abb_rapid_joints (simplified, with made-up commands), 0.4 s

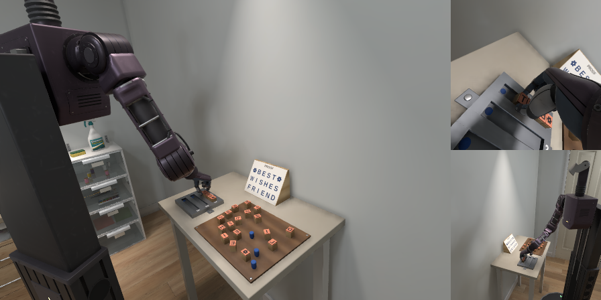R joints 3 25 -43 91 -17 -66 82, 394 -160 26, 0 0 -100, 87 -49 0, 9, tips 13 25 104, 13 55 106, 5 38 53, -8 36 47, -18 35 43. Torso joints 893. Base. Camera -355 -658 491, 85 42 -30, 41 -91 -11
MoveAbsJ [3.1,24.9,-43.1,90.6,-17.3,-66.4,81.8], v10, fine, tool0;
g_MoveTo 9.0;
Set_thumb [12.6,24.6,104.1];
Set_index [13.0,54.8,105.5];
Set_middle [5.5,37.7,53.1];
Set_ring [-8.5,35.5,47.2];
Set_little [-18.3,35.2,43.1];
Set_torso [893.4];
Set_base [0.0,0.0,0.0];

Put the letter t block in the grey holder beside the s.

MoveAbsJ [3.1,24.9,-43.1,90.7,-17.3,-66.4,81.8], v10, fine, tool0;
g_MoveTo 16.1;
Set_thumb [12.6,20.6,104.1];
Set_index [12.1,58.9,105.5];
Set_middle [5.5,37.7,53.0];
Set_ring [-8.7,35.2,47.0];
Set_little [-17.9,34.7,43.5];
Set_base [0.1,-0.2,0.0];
